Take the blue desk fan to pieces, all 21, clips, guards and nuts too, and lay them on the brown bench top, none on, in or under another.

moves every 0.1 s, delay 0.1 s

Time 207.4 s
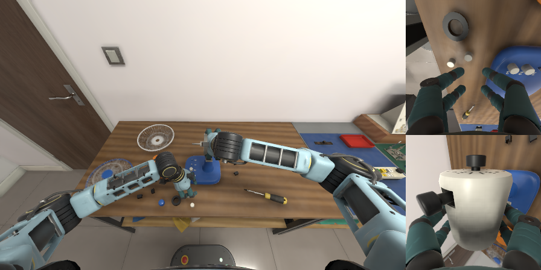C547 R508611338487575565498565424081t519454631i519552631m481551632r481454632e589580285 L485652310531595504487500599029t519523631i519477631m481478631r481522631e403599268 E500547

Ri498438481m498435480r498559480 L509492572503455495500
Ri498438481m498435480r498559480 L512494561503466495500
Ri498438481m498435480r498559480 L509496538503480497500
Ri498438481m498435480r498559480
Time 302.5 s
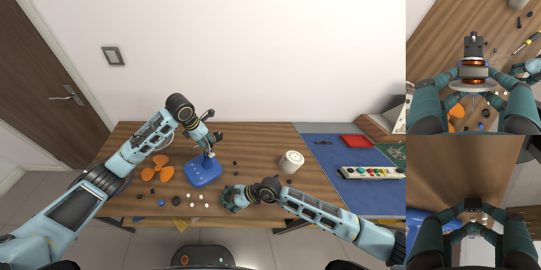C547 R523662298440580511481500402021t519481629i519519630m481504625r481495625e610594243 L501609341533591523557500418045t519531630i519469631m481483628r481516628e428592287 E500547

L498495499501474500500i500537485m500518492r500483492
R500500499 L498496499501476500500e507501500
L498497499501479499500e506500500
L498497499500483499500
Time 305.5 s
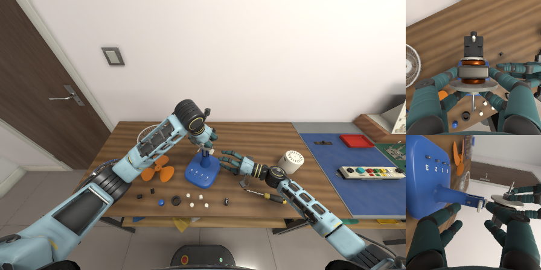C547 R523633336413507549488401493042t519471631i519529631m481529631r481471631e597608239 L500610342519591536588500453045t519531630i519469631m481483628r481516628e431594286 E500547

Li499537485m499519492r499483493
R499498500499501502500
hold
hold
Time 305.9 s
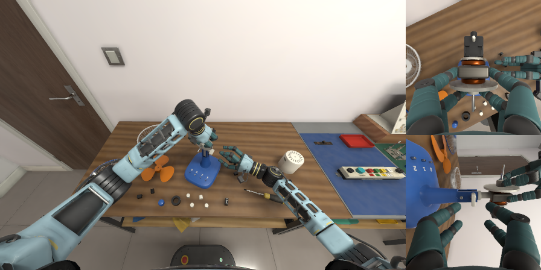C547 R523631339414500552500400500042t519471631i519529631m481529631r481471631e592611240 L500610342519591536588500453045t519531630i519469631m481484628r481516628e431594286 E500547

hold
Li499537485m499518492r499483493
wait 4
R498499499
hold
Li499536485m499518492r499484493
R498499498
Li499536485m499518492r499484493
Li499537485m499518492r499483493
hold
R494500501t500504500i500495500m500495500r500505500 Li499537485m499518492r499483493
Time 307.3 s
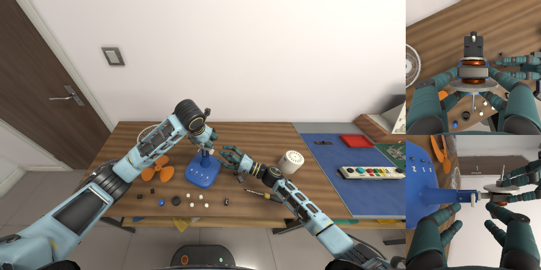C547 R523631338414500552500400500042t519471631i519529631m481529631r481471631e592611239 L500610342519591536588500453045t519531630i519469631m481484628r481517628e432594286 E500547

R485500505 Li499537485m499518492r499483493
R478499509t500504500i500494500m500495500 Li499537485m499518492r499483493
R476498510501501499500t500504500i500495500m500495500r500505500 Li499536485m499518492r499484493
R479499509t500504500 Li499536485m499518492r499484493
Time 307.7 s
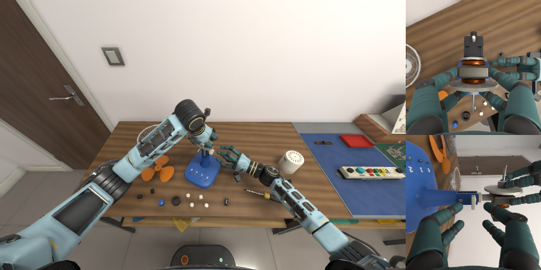C547 R520632340414500551500400500034t519475631i519525631m481525631r481475631e590612242 L500610342519591536588500453045t519531630i519469631m481484628r481516628e431594287 E500547

R484499506t500504499i500493498m500494498r500506498 Li499536485m499518492r499484493
R489499504t500512496i500480492m500481493r500519493 Li499537485m499518492r499483493
Rt500504499i500492498m500493498r500507498 Li499537485m499518492r499483493
Rt500509498i500487496m500487496r500513496 Li499537485m499518492r499483493
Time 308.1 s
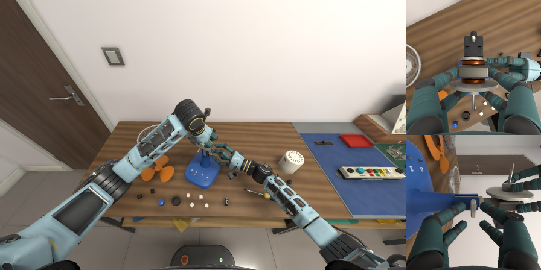C547 R514631343415500552500400499023t519479630i519519630m481519630r481480630e587613245 L500610342519591536588500453045t519531630i519469631m481484628r481517628e432594286 E500547

Rt500494503i500511504m500510504r500490504 Li499537485m499518492r499483493
Ri500513504r500490504 Li499536485m499518492r499484493
Ri500515504 Li499536485m499518492r499484493
R499499499500500500500t500504500i500498501m500498501r500502501 Li499536485m499518492r499484493
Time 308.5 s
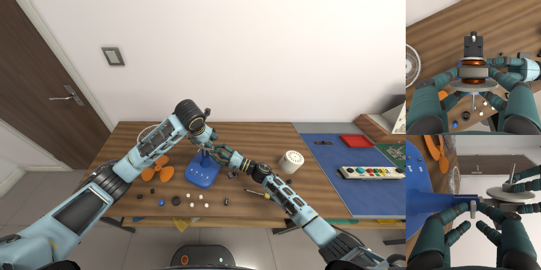C547 R513631343415500552500400500019t519482631i519517630m481515630r481485630e587613245 L500610342519591536588500453045t519531630i519469631m481484628r481517628e432594286 E500547

Rt500505500m500496501r500504501 Li499537485m499518492r499484493
Rt500505500m500495500r500505500 Li499537485m499518492r499483493
Rt500505500i500493499m500495500r500505500 Li499537485m499518492r499483493
Rt500505500i500494500m500494500r500505500 Li499537485m499518492r499484493
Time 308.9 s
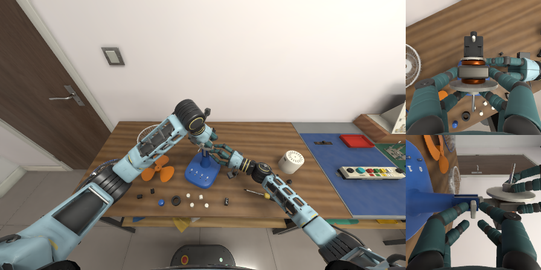C547 R513631343415500552500400500015t519485631i519516632m481515631r481485631e587613245 L500610342519591536588500453045t519531630i519469631m481484628r481517628e432594286 E500547

Rt500505500i500494500r500505500 Li499537485m499518492r498484493
Rt500501500i500495500m500495500r500505500 Li499536485m499518492r498484493
Ri500499500m500494500r500505500 Li499536485m498518492r498484493
Rr500505500 Li499537485m498518492r498484493
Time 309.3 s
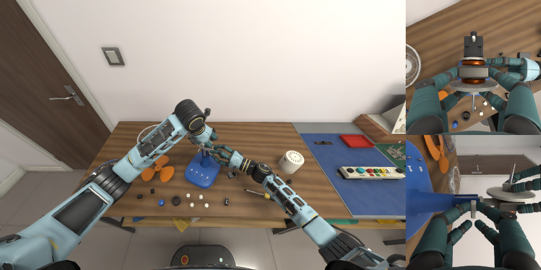C547 R513631343415500552500400500007t519489632i519512632m481509631r481491631e587613245 L500610342519591536588500453045t519531630i519469631m481484628r481517628e432594286 E500547

Rt500516493i500477488m500480489r500520489 Li499537485m498518492r498484493
Rt500529482i500459469m500463470r500537470 Li498537484m498518492r498484493
Rt500537472i500451450m500456451r500545451 Li498537485m498518493r498484494
R499499498503500498500r500543453 Li498536485m498518493r498484494
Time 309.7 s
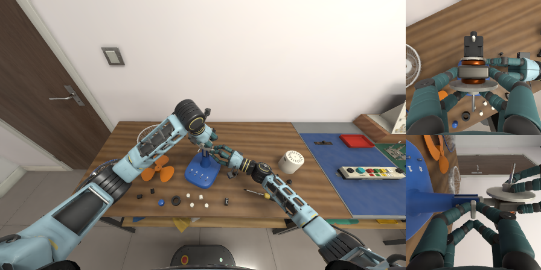C547 R513631343415500552500400500003t519490631i519510631m481505631r481495630e587613245 L500610342519591536588500453045t519531630i519469631m481484628r481517628e432594286 E500547

R499497498522500489500t500535473m500457452r500543453 Lt500476493i498536485m498518492r498484493
R499495497543500477500m500457453 Li498536485m498517492r498484493
R498494496560500469500 Lt500477493i498536486m498517493r498484494
R497494495566500465500 Li498535486m498517493r498484494
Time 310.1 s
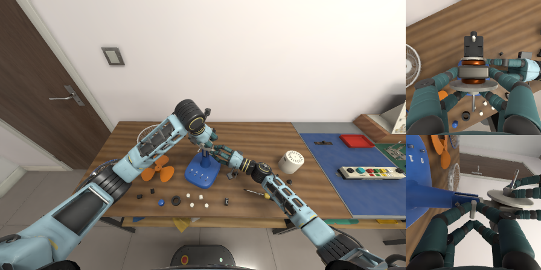C547 R513631343415499552490403480002t519491630i519510631m481504630r481495630e585614244 L500610342519591536588500453046t519531630i519469631m481484628r481517628e432594286 E500547

R497495494569500463500 Li498535486m498516493r498484494
R496496494569500463500 L498499499i498535486m498516493r498484494
R496497493569500463500 Li498535486m498516493r498485494
R496499493569500464500e481507496 Li498535486m498516493r498485494
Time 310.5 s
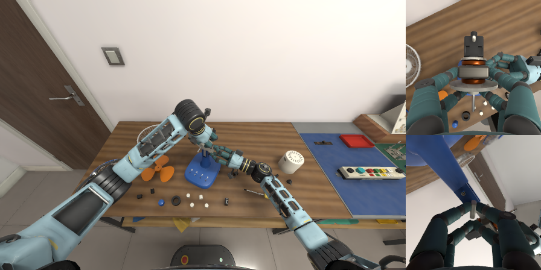C547 R513629342413495549458455421002t519491630i519510631m481504630r481495630e580617242 L500610342519591536588500453046t519531630i519469631m481484628r481517628e432594286 E500547

R496500493569501464500 Li498535486m498516493r498485494
R496501494569501464500 Li498535486m498516493r498485494
R497503494569501464500 Li498535486m498516493r498485494
R497504495569500464500 Li498535486m498516493r498485494
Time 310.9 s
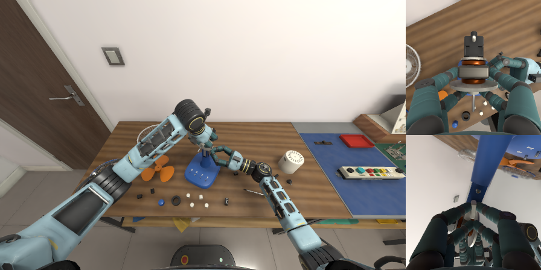C547 R512629340411495546457541420002t519491630i519510631m481504630r481495630e574619240 L500610342519591536588500452046t519531630i519469631m481484628r481517628e432594287 E500547

R498505496569500464500 Li498535486m498516493r498485494
R498505497569500464500 Li498535486m498516493r498485494
R499505498569500464500 Li498535486m498516493r498485494
R499505499569500464500 Li498535486m498516493r498485494
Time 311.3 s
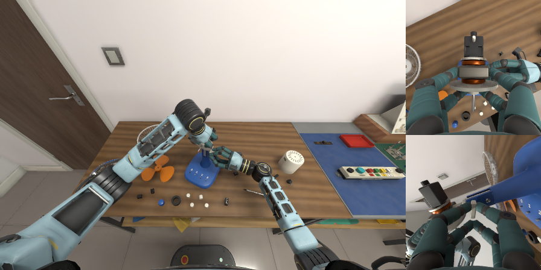C547 R511631339410499543488597478002t519491630i519510631m481504630r481495630e571619240 L500610342519591536588500453046t519531630i519469631m481484628r481517628e432594287 E500547

R500505500569500464500 Li498535486m498516493r498485494
R501505501569500464500e490502498 Li498535486m498516493r498485494
R501504502569500464500t499534474 Li498535486m498516493r498485494
R502503503565500466500 Li498535486m498516493r498485494
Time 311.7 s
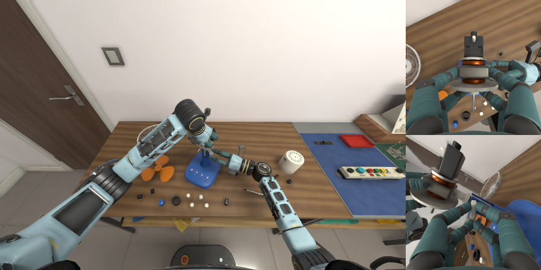C547 R511633339410503544529580553002t519491630i519510631m481504630r481495630e569620239 L500610342519591536588500453046t519531630i519469631m481484628r481517628e432594286 E500547

R501501502547500475500 Li498535486m498516493r498485494
R500500501526500486500 Li498534486m498516493r498485494
R499500499510500495500 Li498534486m498516493r498485494
Li498535486m498516493r498485494
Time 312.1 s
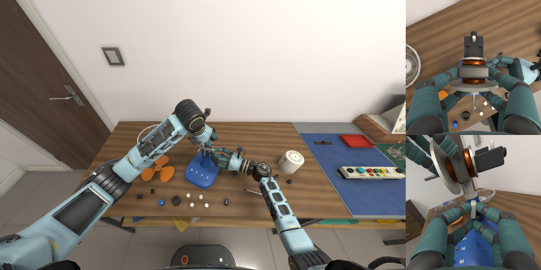C547 R512634340412506547546525585002t519491630i519510631m481504630r481495630e567620239 L500610342519591536588500453046t519531630i519469631m481484628r481517628e432594287 E500547

Li498535486m498516493r498485494
Li498535486m498516493r498485494
R499499498t500519490i501469480m500473481r500528481 Li498535486m498516493r498485494
R500499498t500499500i500499500m500501500r500501500 Li498534486m498516493r498485494
Rt500498500i500502500m500502500r500498500 Li498534486m498516493r498485494
R501499498t500496500i500504500m500503500r500496500 Li498534486m498516493r498485494
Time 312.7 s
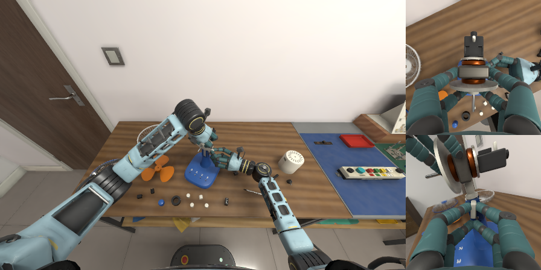C547 R512634340412505547547523585004t519490630i519511631m481506631r481495630e567620239 L500610342519591536588500453046t519531630i519469631m481484628r481517628e432594287 E500547

R504499496t500490500i500509499m500512500r500488500 Li498535486m498516493r498485494
R510499493t500489500i500510499m500512500r500488500 Li498535486m498516493r498485494
R511499491489500506500t500494500i500506499m500510500r500490500 Li498535486m498516493r498485494
R507498492469500516500i500502500r500494500 Li498535486m498516493r498485494
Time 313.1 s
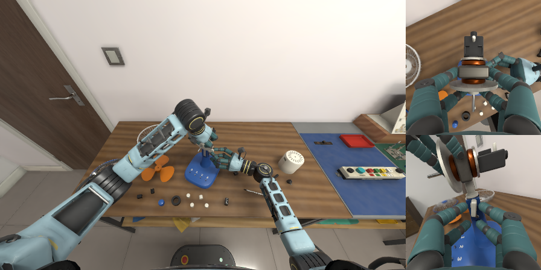C547 R513634340412505547546523585017t519483630i519517631m481512631r481488631e568620238 L500610342519591536588500453046t519531630i519469631m481484628r481517628e432594287 E500547

R502497493451500526500m500503500 Li498535486m498516493r498485494
R498496494441500531500e505499502 Li498535486m498516493r498485494
R497495495438500533500t500500501e504499503 Li498535486m498516493r498485494
R497494496436500534500e504499503 Li498535486m498516493r498485494
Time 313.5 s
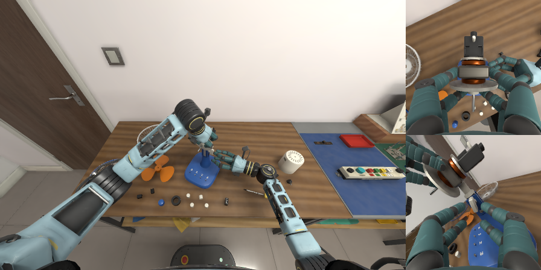C547 R515633337411504545535568565025t519479630i519521631m481520631r481480631e571620237 L500610342519591536588500453046t519531630i519469631m481484628r481517628e432594287 E500547

R498493497436500534500e506498503 Li498535486m498516493r498485494
R499493499436500534500e507498503 Li498535486m498516493r498485494
R500493500436500533500e507498503 Li498535486m498516493r498485494
R500493501436500534500e508498503 Li498535486m498516493r498485494
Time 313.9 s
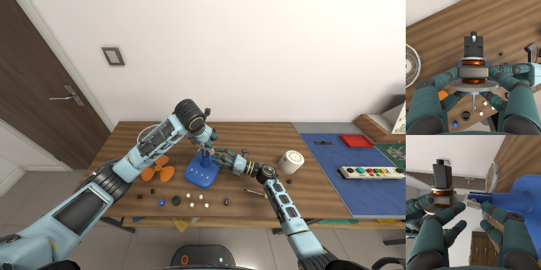C547 R515631337410500543500600500025t519479631i519521631m481521631r481480631e573619237 L500610342519591536588500453046t519531630i519469631m481484628r481517628e432594287 E500547

R500494501436500534500e509497503 Li498535486m498516493r498485494
R500494502436500534500e510497503 Li498535486m498516493r498485494
R501496503436500534500e510497504 Li498535486m498516493r498485494
R502497504436500534500e511496504 Li498535486m498516493r498485494
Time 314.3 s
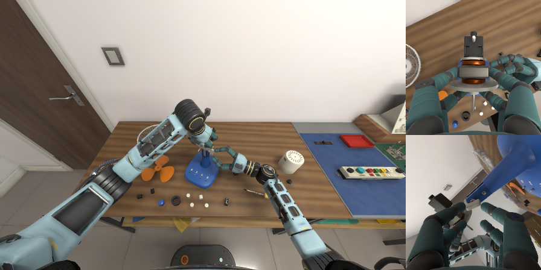C547 R515629337411496545464567435025t519479631i519521631m481521631r481480631e576618238 L500610342519591536588500453046t519531630i519469631m481484628r481517628e432594287 E500547

R502498504436500534500e513495505 Li498535486m498516493r498485494
R502499504436500533500e514494505 Li498535486m498516493r498485494
R501500504436499534500 Li498535486m498516493r498485494
R501501504436500534500 Li498535486m498516493r498485494
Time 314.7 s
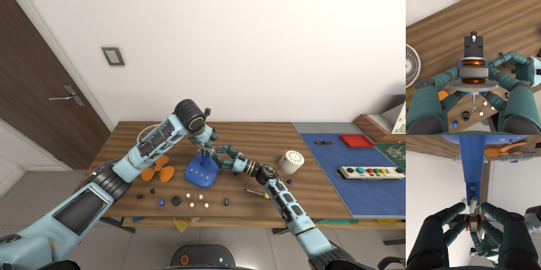C547 R516629339413495549452489413025t519479631i519521631m481521631r481480631e580617239 L500610342519591536588500453046t519531630i519469631m481484628r481517628e432594287 E500547

R501503503436500534500 Li498535486m498516493r498485494
R501504502436500533500 Li498535486m498516493r498485494
R501505501436500534500 Li498535486m498516493r498485494
R500505501436500534500 Li498535486m498516493r498485494
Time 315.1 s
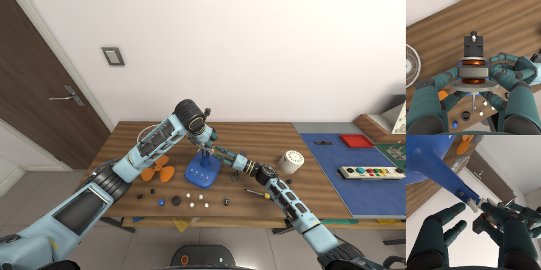C547 R517630341414497551468425442025t519479631i519521631m481521631r481480631e586614241 L500610342519591536588500453046t519531630i519469631m481484628r481517628e432594287 E500547

R499506499436500534500 Li498535486m498516493r498485494
R499505498436500533500 Li498535486m498516493r498485494
R498505497436500533500 Li498535486m498516493r498485494
R498505496436500534500e515487514 Li498535486m498516493r498485494
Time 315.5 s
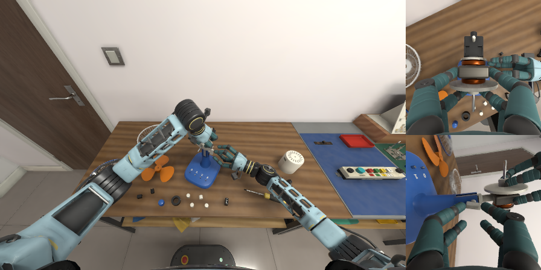C547 R517632341415501552510402519025t519479631i519521631m481521631r481480631e593610244 L500610342519591536588500453046t519531630i519469631m481484628r481517628e432594287 E500547

R496504496436500534500e512488514 Li498535486m498516493r498485494
R493503496436500534500 Li498535486m498516493r498485494
R489501498436500534500 Li498535486m498516493r498485494
R485501499436500533500 Li498535486m498516493r498485494
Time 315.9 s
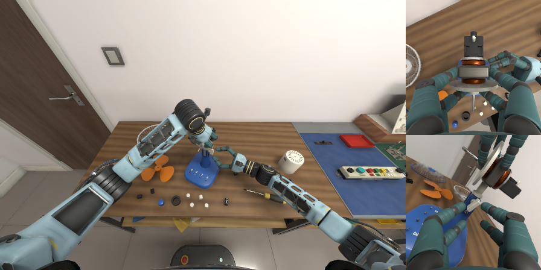C547 R516633340414505550542451576025t519479631i519521631m481521631r481480631e597605249 L500610342519591536588500453046t519531630i519469631m481484628r481517628e432594287 E500547

R485500500448500527500 Li498535486m498516493r498485494
R490500500467500517500 Li498535486m498516493r498485494
Li498535486m498516493r498485494
Li498535486m498516493r498485494
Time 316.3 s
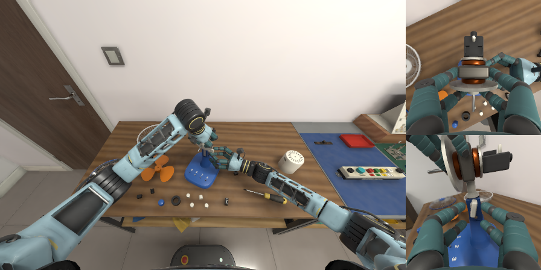C547 R512634340412505547547518586025t519479631i519521631m481521631r481480631e599601255 L500610342519591536588500453046t519531630i519469631m481484628r481517628e432594287 E500547

Li498535486m498516493r498485494
Li498535486m498516493r498485494
Rt500506500i500495500m500495500r500504500 Li498535486m498516493r498485494
Li498535486m498516493r498485494
Rt500506500i500495500r500504500 Li498535486m498516493r498485494
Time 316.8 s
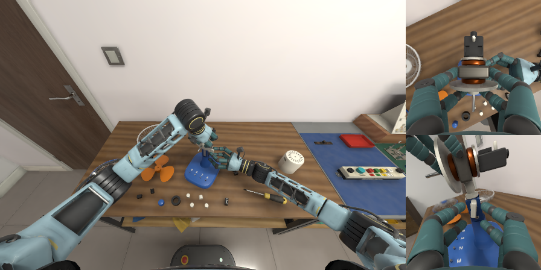C547 R512634340412505547547523585025t519480631i519520631m481521631r481480631e599601255 L500610342519591536588500453046t519531630i519469631m481484628r481517628e432594286 E500547

Rt500506500i500495500m500495500r500504500 Li498535486m498516493r498485494
Rt500506500i500495500m500495500r500504500 Li498535486m498516493r498485494
Rt500506500i500495500m500495500r500504500 Li498535486m498516493r498485494
Ri500495500m500495500r500504500 Li498535486m498516493r498485494
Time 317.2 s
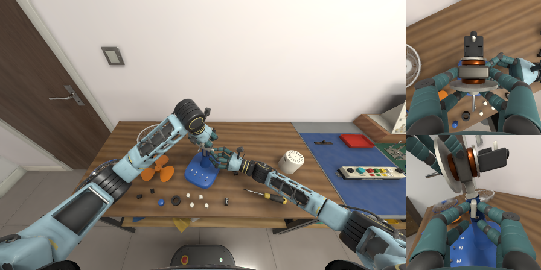C547 R512634340412505547547523585010t519488631i519514631m481515631r481484631e599601255 L500610342519591536588500453046t519531630i519469631m481484628r481517628e432594286 E500547

Rt500500499i500500499m500495500r500504500 Li498535486m498516493r498485494
Ri500500499m500495500r500504500 Li498535486m498516493r498485494
Rm500495500r500504500 Li498535486m498516493r498485494
Rm500496500r500504500 Li498535486m498516493r498485494
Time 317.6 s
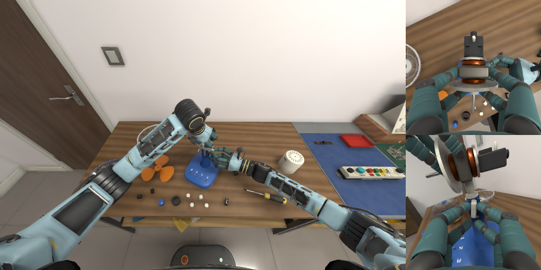C547 R512634340412505547547523585008t519489631i519513631m481508631r481490631e599601255 L500610342519591536588500453046t519531630i519469631m481484628r481517628e432594287 E500547

Rr500504500 Li498535486m498516493r498485494
Rm500499500r500501500 Li498535486m498516493r498485494
Rt500515493i500477489m500478487r500521488 Li498535486m498516493r498485494
Rt500528482i500460471m500461467r500538469 Li498535486m498516493r498485494
Rt500535473i500453454m500455450r500545452 Li498535486m498516493r498485494
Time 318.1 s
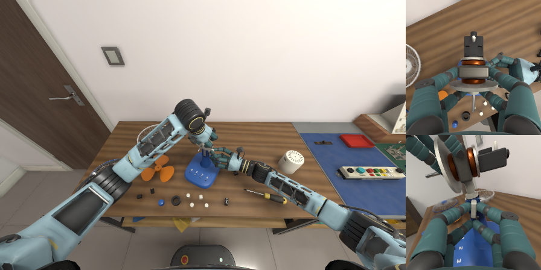C547 R512634340412505547547523585003t519491630i519511630m481504630r481494630e599601255 L500610342519591536588500453046t519531630i519469631m481484628r481517628e432594286 E500547

R500499499504500498500i500454455 Li498534486m498516493r497485494
R501499500521500489500t500533475 Li498534486m498516493r497485494
R502499502540500479500m500456452 Li498535486m498516493r497485494
R502498503556500471500r500544454 Li498535486m498516493r497485494
R502497504562500467500 Li498535486m498516493r497485494
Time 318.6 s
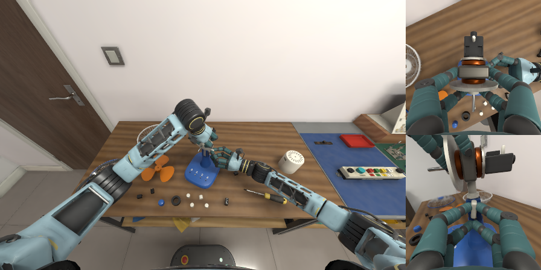C547 R512634341412506548548502588002t519492629i519510630m481503630r481494630e598602254 L500610342519591536588500453046t519531630i519469631m481484628r481517628e432594286 E500547

R502495503564500466500e484516486 Li498535486m498516493r497485494
R502494502564500466500e483517485 Li498535486m497516493r497485494
R502493501564500466500 Li498535486m497516493r497485494
R501493501565500466500 Li498535486m497516493r497485494
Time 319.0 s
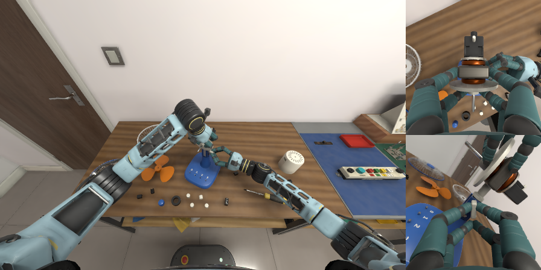C547 R513633343414504551533429562002t519492629i519510630m481503630r481494630e594608249 L500610342519591536588500453046t519531630i519469631m481484628r481517628e432594286 E500547

R500492500565500466500 Li498534486m497516493r497485494
R500492499564499466500 Li497534486m497516493r497485494
R499493497564500466500 Li497534486m497516493r497485494
R498493496564500467500 Li497534486m497516493r497485494
